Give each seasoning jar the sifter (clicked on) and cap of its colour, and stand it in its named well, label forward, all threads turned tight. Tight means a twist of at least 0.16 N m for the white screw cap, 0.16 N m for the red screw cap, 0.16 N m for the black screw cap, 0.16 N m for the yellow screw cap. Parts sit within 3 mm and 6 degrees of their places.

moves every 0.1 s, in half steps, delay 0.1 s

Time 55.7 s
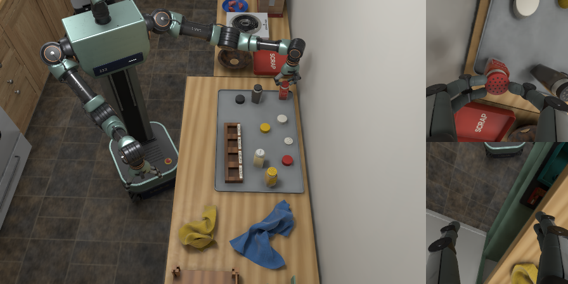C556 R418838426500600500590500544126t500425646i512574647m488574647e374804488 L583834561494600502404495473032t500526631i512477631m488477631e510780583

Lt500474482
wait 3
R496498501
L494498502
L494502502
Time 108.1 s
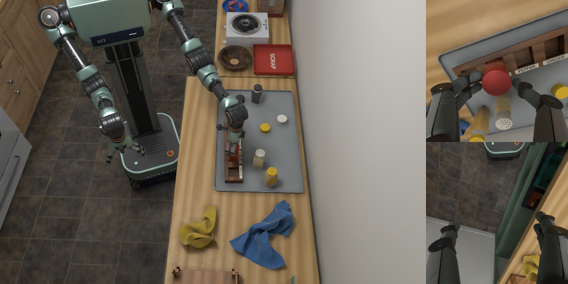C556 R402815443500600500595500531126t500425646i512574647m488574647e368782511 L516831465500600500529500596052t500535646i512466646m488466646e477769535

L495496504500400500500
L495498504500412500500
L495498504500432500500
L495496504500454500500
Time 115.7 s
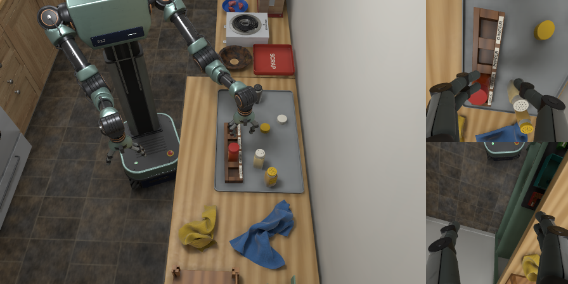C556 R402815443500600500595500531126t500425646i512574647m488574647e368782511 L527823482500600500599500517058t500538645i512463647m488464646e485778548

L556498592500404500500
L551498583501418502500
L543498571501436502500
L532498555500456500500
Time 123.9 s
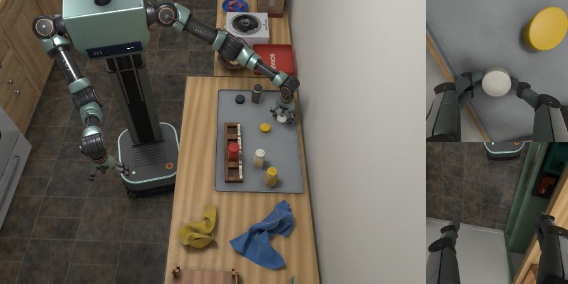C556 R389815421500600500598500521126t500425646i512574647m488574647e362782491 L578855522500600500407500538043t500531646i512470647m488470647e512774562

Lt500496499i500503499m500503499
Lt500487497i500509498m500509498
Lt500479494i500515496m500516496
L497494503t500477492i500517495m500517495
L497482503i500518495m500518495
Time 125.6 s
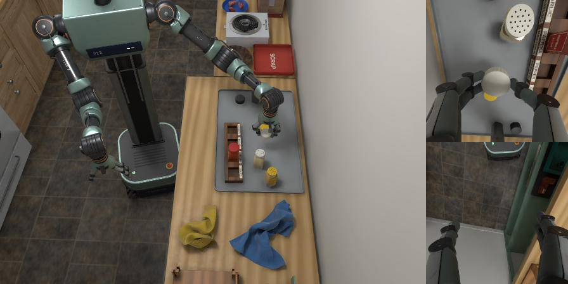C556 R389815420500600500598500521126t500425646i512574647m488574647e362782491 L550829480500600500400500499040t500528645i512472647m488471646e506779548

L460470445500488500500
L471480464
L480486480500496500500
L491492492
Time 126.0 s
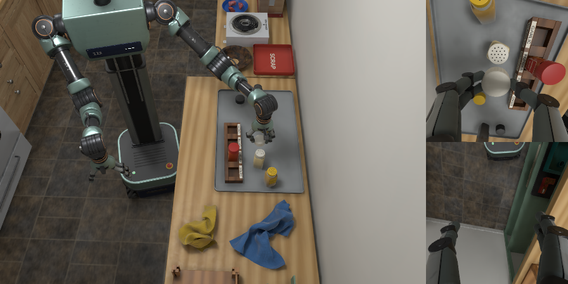C556 R389815420500600500598500521126t500425646i512574647m488574647e362782492 L543824469500600500400500491040t500528645i512472647m488471646e500778536

hold
hold
hold
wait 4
L497498497497500497500
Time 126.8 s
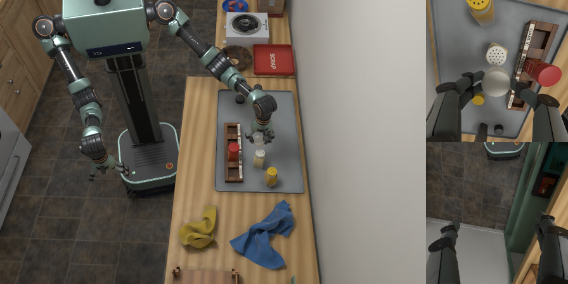C556 R389815421500600500598500521126t500425646i512574647m488574647e362782492 L543824468500600500400500490040t500528645i512472647m488471646e500778535

L498500489493500495500
L497504479491500492500
L496506474489500491500
L496508474488500489500
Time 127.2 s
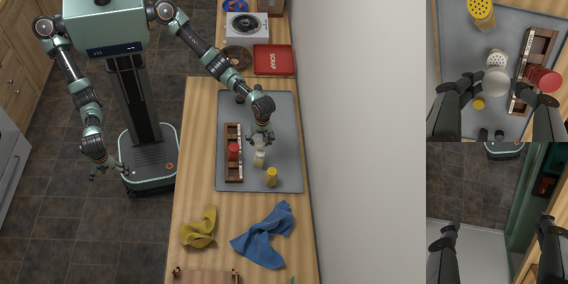C556 R389815421500600500598500521126t500425646i512574647m488574647e362782492 L543824465504600495401504490040t500528645i512472647m488471646e499779535

L497506479489500491500
L500506484492500494500
L499506490496500495500
L497508497
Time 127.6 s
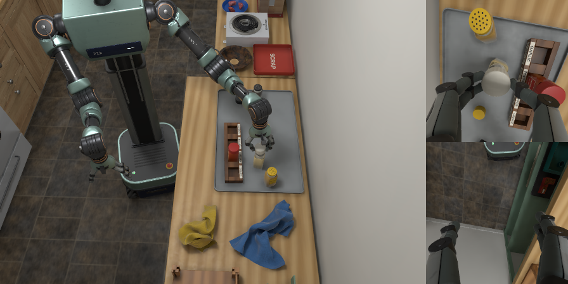C556 R389815420500600500598500521126t500425646i512574647m488574647e362782492 L543826460509599489401508490040t500528645i512472647m488471646e497781535

L496506498
L497506503
L498504501
L498502501
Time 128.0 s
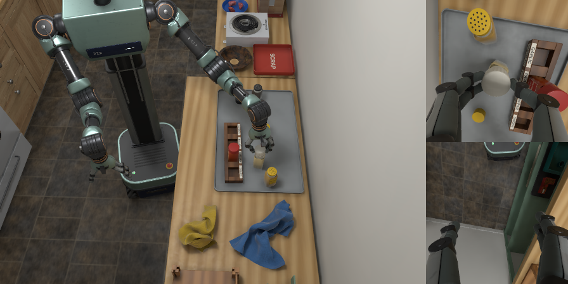C556 R389815420500600500598500521126t500425646i512574647m488574647e362782492 L543828460510599489401509490040t500528645i512472647m488471646e497781534

L499500498
L500500500501500502500
L500498500
L500498500504500505500
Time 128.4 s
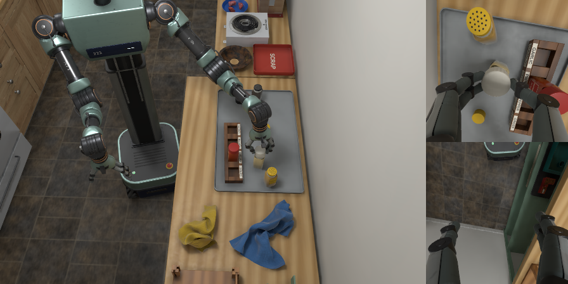C556 R389815421500600500598500521126t500425646i512574647m488574647e362782492 L544829459509599490401508490040t500528645i512472647m488471646e496781533

L500500500508500506500
L500502500511500509500
L497502500511500509500
L497502500509500508500
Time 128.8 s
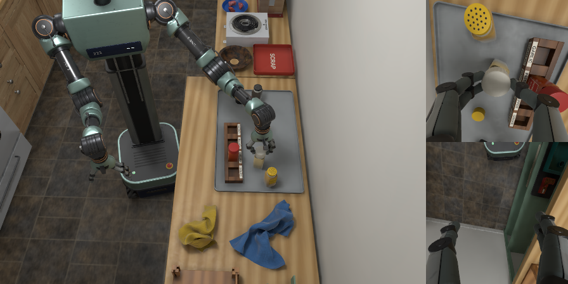C556 R389815421500600500598500521126t500425646i512574647m488574647e362782492 L544830459504600495401504490040t500528645i512472647m488471646e496777528

L497502503508500506500
hold
hold
hold
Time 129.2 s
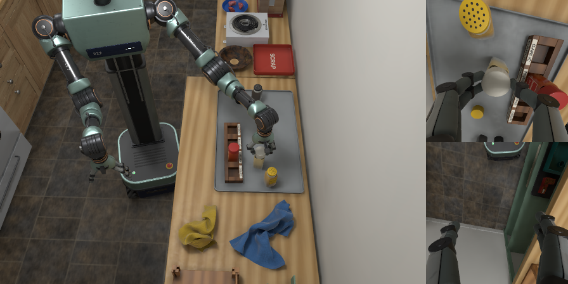C556 R389815420500600500598500521126t500425646i512574647m488574647e362782492 L544831459500600500400500490040t500528645i512472647m488471646e495771523

hold
L496506501
L496512501500502500500
L497510503500516500500
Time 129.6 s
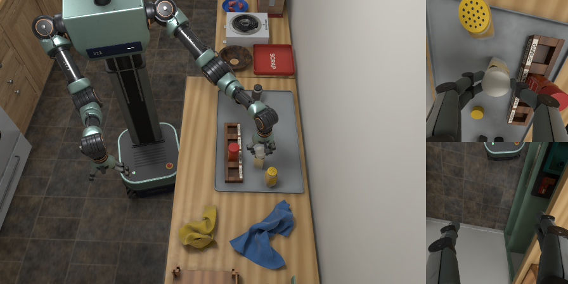C556 R389815421500600500598500521126t500425646i512574647m488574647e362782492 L544832459500600500400500490040t500528645i512472647m488471646e495772523

L497504503500534500500
L495504504500554500500
L495504504500570500500
L497504505500586500500
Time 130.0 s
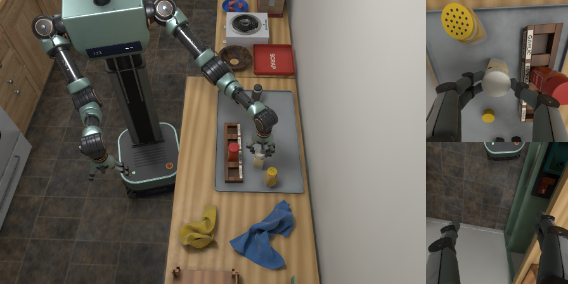C556 R389815421500600500598500521126t500425646i512574647m488574647e362782492 L544833459501600500402501518040t500528645i512472646m488471646e495771522

L497504505500594500500
L497504505500582500500
L497502505501564502500
L497500503501534502500
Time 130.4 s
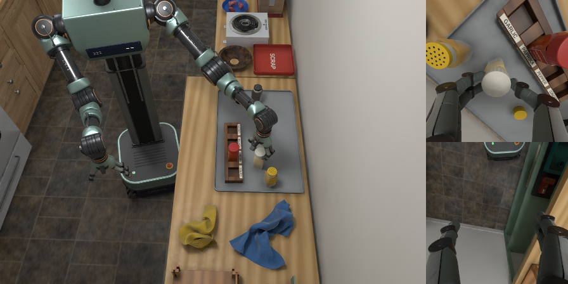C556 R389815421500600500598500521126t500425646i512574647m488574647e362782492 L544833459501600499429501570040t500528645i512472646m488471646e495772523

L497498503500514500500
L495496504
hold
L497494503
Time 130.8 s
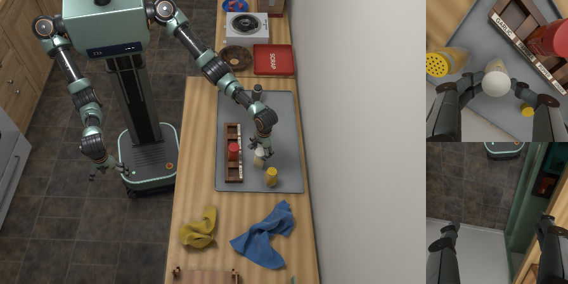C556 R389815420500600500598500521126t500425646i512574647m488574647e362782492 L544833459501600500436501577040t500529645i512472647m488471646e495772523

hold
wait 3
L495494504
hold
hold
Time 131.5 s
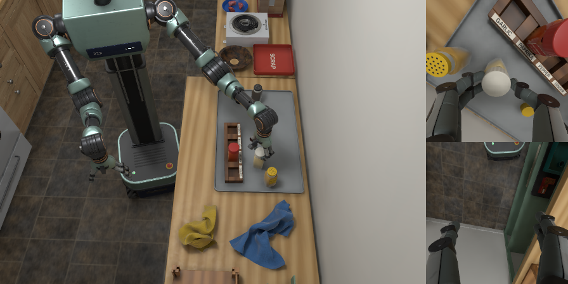C556 R389815420500600500598500521126t500425646i512574647m488574647e362782492 L544833459500600500436501577040t500529645i512472647m488472646e495772523

hold
L500484503t500471489i500524492m500525492
L501472502t500469488i500526491m500526491
L503468500500498500500
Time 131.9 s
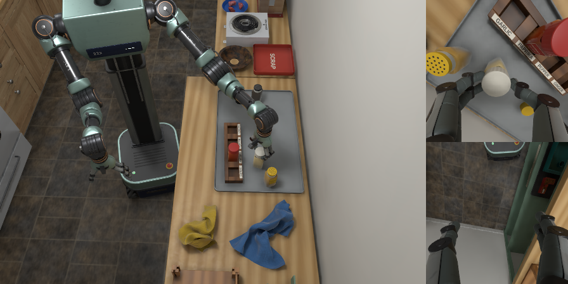C556 R389815420500600500598500521126t500425646i512574647m488574647e362782492 L544831459500600500436501577039t500528645i512472646m488472646e495772523

L500474500m500526491
L498482501
hold
hold
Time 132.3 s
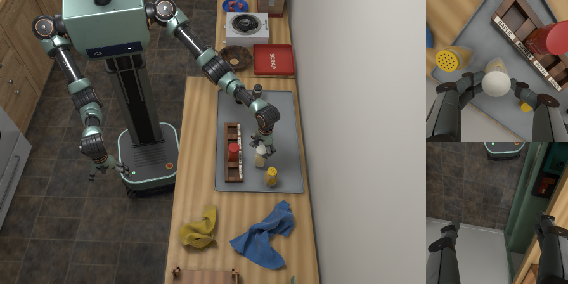C556 R389815420500600500598500521126t500425646i512574647m488574647e362782492 L545827458500600500436500576039t500528645i512472646m488472646e496770522

hold
hold
L495496504
L495498504
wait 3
R497494503 L495490504
R497482503e499480496 L495480504e499478496
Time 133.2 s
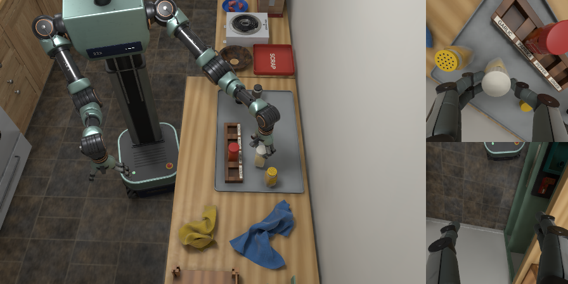C556 R389815420500600500598500521126t500425646i512574647m488574647e362782492 L545828458500600500436500576039t500528645i512472646m488472646e496770522

R497464503e499462496 L497464503e499460493
R497450503e499450496 L497448503e499448493
R495444504e500450494 L494440505e500450494
R497444503e500448494 L495440504e500448494
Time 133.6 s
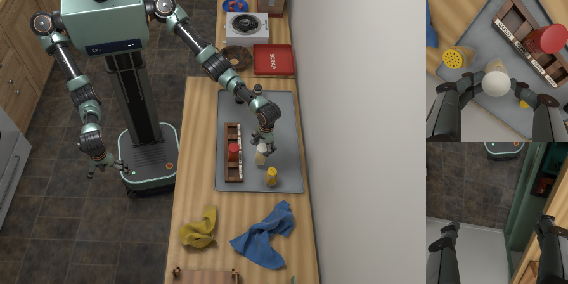C556 R389809420500600500598500521126t500425646i512574647m488574647e362776492 L545822458500600500436500576039t500528645i512472646m488472646e496765522

R497450503e500450494 L497446503e500448494
R497458503e499454496 L497454503e499450493
R497458503e499454496 L495456504e498452494
R497460503e497454497 L495458504e498452494
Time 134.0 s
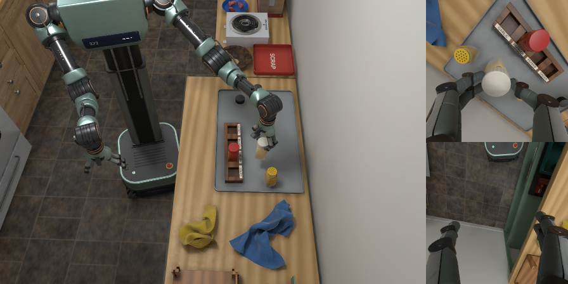C556 R389799421500600500598500521126t500425646i512574647m488574647e362767491 L545811458500600500436500576039t500528645i512472646m488472646e496755522

R497468503e497456500 L495464504e498450494
R497484503
L495492504
hold
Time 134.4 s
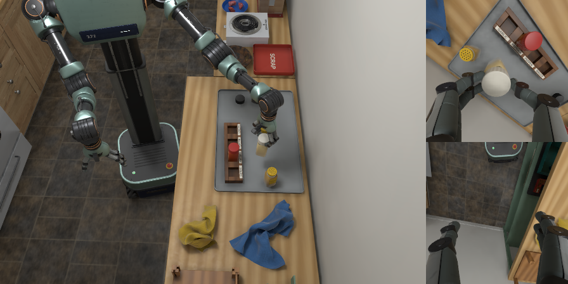C556 R389792421500600500598500521126t500425646i512574647m488574647e362759492 L545805459500600500436500576039t500528645i512472646m488472646e496747522

hold
hold
R495496504
hold
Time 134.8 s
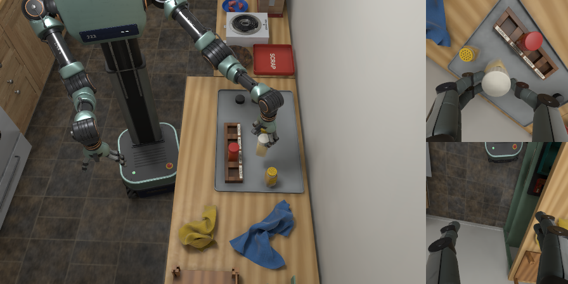C556 R389793420500600500598500521126t500425646i512574647m488574647e362759492 L545805458500600500436500576039t500528645i512472646m488472646e496748522

hold
L486500499500498500500
L471510491500494500500
L443524481500486500500
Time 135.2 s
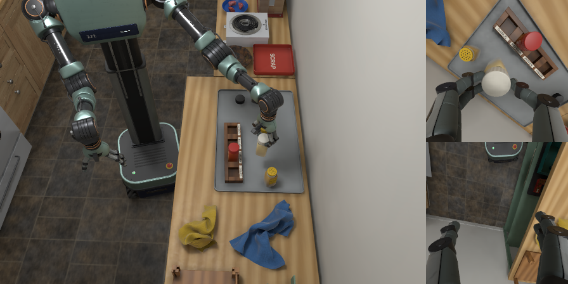C556 R389793421500600500598500521126t500425646i512574647m488574647e362759492 L544805458500600500435500576039t500528645i512472646m488472646e496748522

L421536471500480500500
L406542465500474500500
L402544464500472500500
L417538469500476500500
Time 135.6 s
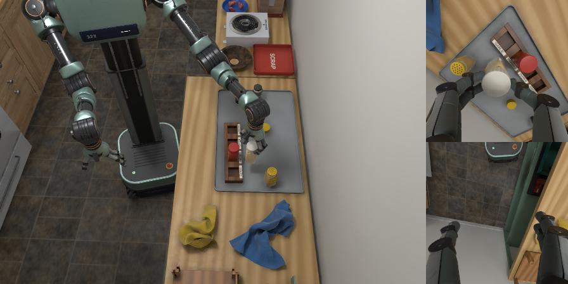C556 R389793420500600500598500521126t500425646i512574647m488574647e362759492 L530813452500600500426500567039t500528645i512472646m488472646e489755521

L432530474500482500500
L454518484500490500500
L471510491500494500500
L486502499
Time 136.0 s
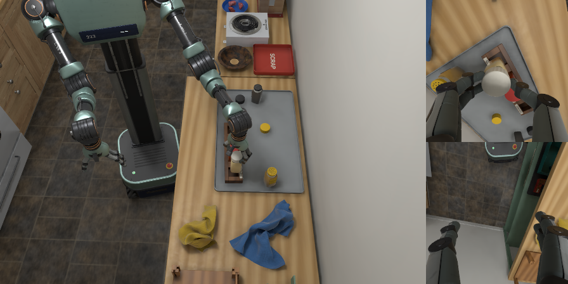C556 R389793420500600500598500521126t500425646i512574647m488574647e362759492 L516820446500600500417500556039t500528645i512472646m488472646e481759518

hold
L497496503
L497496503
hold
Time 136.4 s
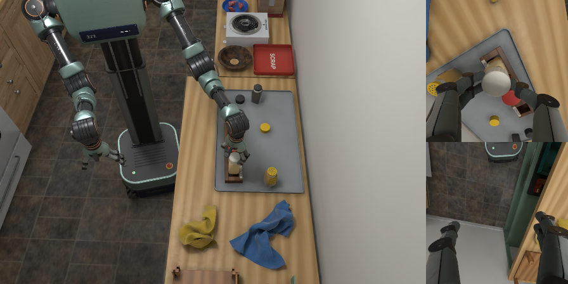C556 R389793421500600500598500521126t500425646i512574647m488574647e362759492 L515821446500600500417500555039t500528645i512472646m488472646e480759518

hold
hold
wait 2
L501500507491500505500
L505508509485500513500
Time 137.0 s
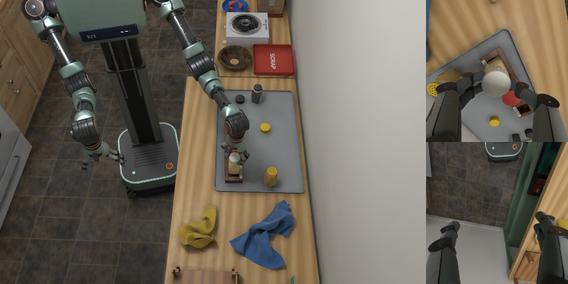C556 R389793420500600500598500521126t500425646i512574647m488574647e362759492 L515821446500600500417500555039t500528645i512472646m488472646e480759518

L509512513483500514500
L509510513485500513500
L505508512491500508500
L500504506495500504500
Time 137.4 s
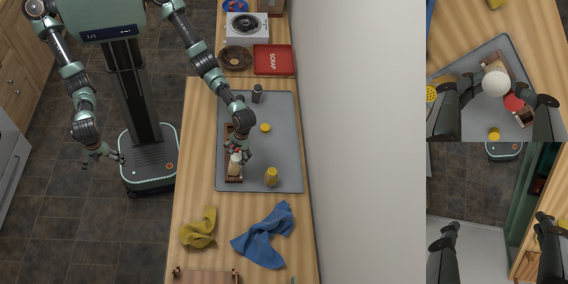C556 R389793421500600500598500521126t500425646i512574647m488574647e362759492 L517824447490599489417498555039t500528645i512472646m488472646e484762524

L498500504
L502498509
L506496510
L505496512
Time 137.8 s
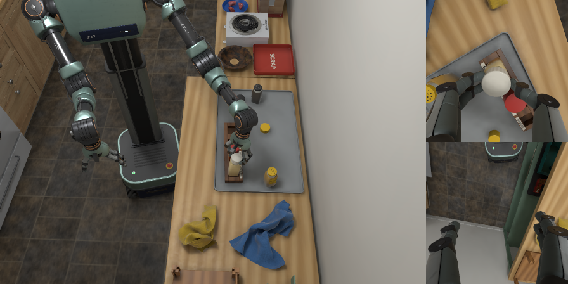C556 R389793420500600500598500521126t500425646i512574647m488574647e362759492 L518825448489599488417497555039t500528645i512472646m488472646e485762525

L501496507503500497500
L494498502506500495500
L485498492509500489500
L480498486512500487500
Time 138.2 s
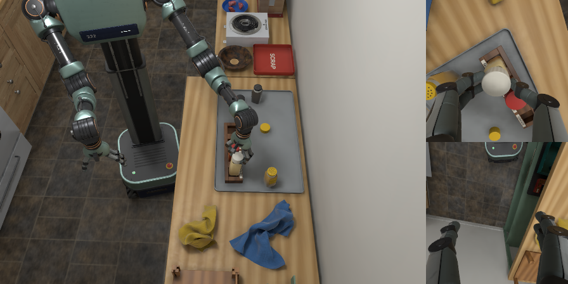C556 R389793421500600500598500521126t500425646i512574647m488574647e362759492 L518826449491599491417498555039t500528645i512472646m488472646e485762525

L480500486512500487500
L481500487511500488500
L486500493
L494496500503500497500
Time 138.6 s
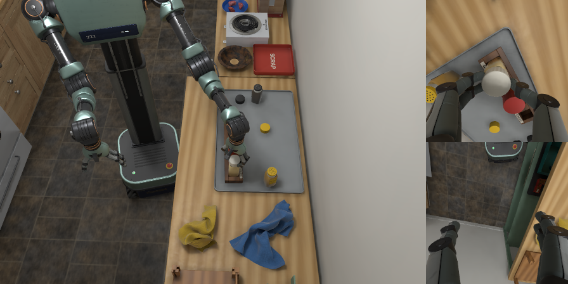C556 R389793420500600500598500521126t500425646i512574647m488574647e362759492 L515827445500600499417501555039t500528645i512472646m488472646e480760518

hold
hold
L497502503t500472490i500524492m500525492
L497508503t500475491i500522493m500522492
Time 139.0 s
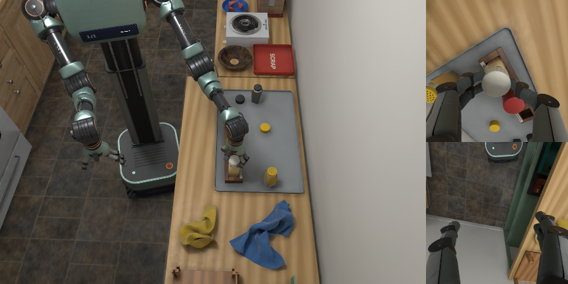C556 R389793421500600500598500521126t500425646i512574647m488574647e362759492 L515827445500600500417500555039t500528645i512472646m488472646e479759517

L497512503t500477493i500520494m500521494
L497510503t500479494i500518495m500519495
L497508503t500480494i500517495m500518495
L497504503499502498500t500480494m500517495
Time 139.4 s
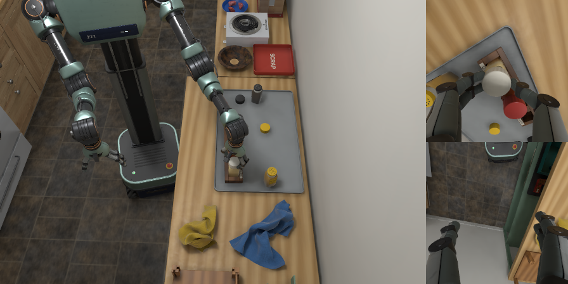C556 R389793420500600500598500521126t500425646i512574647m488574647e362759492 L515830445500600500417500555040t500529645i512472646m488472646e479758516

L497500505500518500500t500481495i500515496m500516496
L497500505500538500500
L497500505500562500500
L495500504500582500500t500482495m500515496
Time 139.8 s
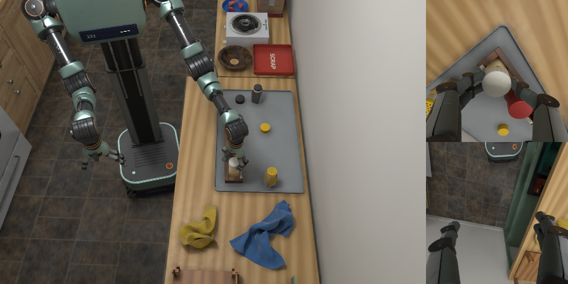C556 R389793421500600500598500521126t500425646i512574647m488574647e362759492 L515831445500600500428500570040t500529645i512472646m488472646e479758516

L497500505500598500500i500514496
L497500505500610500500
L497500505500618500500
L497500505500620500500
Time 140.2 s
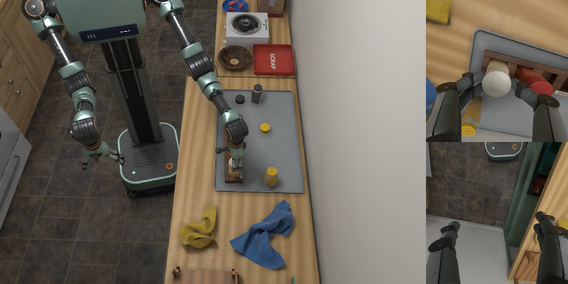C556 R389793421500600500598500521126t500425646i512574647m488574647e362759492 L515831445500600500491500600040t500529645i512472646m488472646e479758516

L498500504500620500500
L498500504500618500500
L498500504499618498500
L498500504499620498500
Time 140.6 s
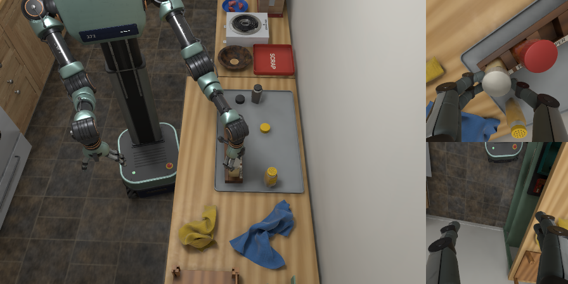C556 R389793421500600500598500521126t500425646i512574647m488574647e362759492 L515831445500600500568500573040t500529645i512472646m488472646e479757516

L498500504500620500500
L498500504500620500500
L497500503500618500500
L497500503500614500500
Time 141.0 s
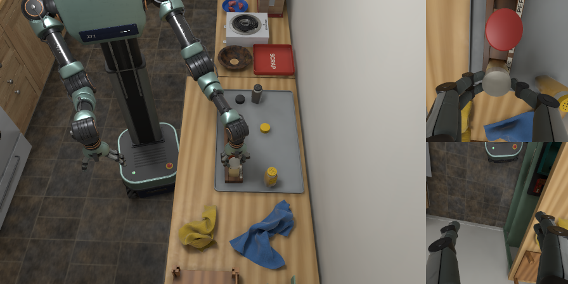C556 R389793421500600500598500521126t500425646i512574647m488574647e362759492 L515831445500600499600500497040t500529645i512472646m488472646e479758516

L497500503500596500500
L497500503499576498500
L497500503499564498500
L497500503500558500500
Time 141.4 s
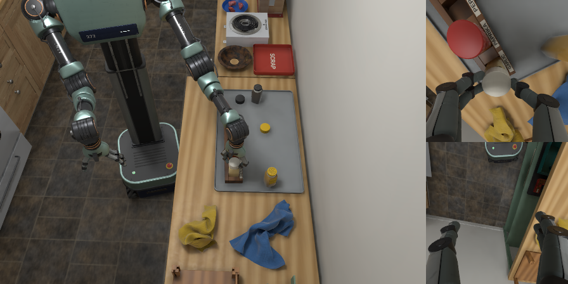C556 R389793421500600500598500521126t500425646i512574647m488574647e362759492 L515831445500600499578499438040t500529645i512472646m488472646e479757515

L497498503500536500500
L497496503
L497496503500502500500
hold
